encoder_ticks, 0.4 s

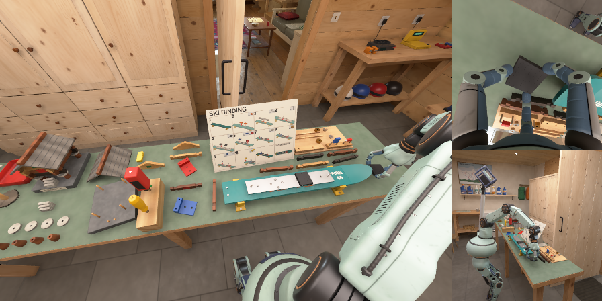R joints 58 51 67 7 59 -142, 317 -544 65, -1 0 -100, 16 99 -1, 60, tips 0 -35 146, 34 19 146, -35 20 147. Torso joints 283. Base. Head -9 52. Camera 47 199 678, 61 -9 -78, -15 -99 0
2712,2626,2809,2124,2716,430,60,0,-35,146,34,19,146,-35,20,147,283,0,0,2048,1950,2635

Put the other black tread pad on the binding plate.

2693,2506,2927,2123,2716,442,45,0,-26,144,18,12,142,-19,13,143,283,0,0,2048,1951,2635
